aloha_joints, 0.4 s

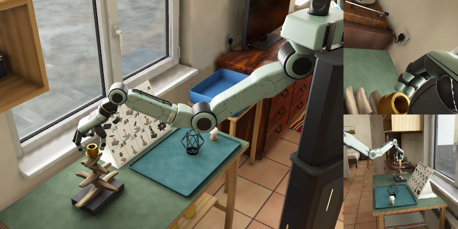R joints -58 47 67 4 -78 -6, 468 668 269, 1 0 -100, 44 90 0, 54, tips 19 19 149, 31 92 150, 9 93 150, -13 49 79. Torso joints 704. Base. Camera -765 1050 1196, 72 -45 -53, -53 -85 0
[-1.005, 0.829, 1.167, 0.061, -1.353, -0.111, 0.47, 0.019, 0.019, 0.149, 0.031, 0.092, 0.150, 0.009, 0.093, 0.150, -0.013, 0.049, 0.079, 0.704, 0.000, 0.000, 0.000]

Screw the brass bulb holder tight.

[-0.917, 0.953, 0.920, 0.431, -1.388, -0.722, 0.47, 0.019, 0.019, 0.149, 0.030, 0.092, 0.150, 0.009, 0.093, 0.150, -0.013, 0.049, 0.079, 0.704, 0.000, 0.000, 0.000]
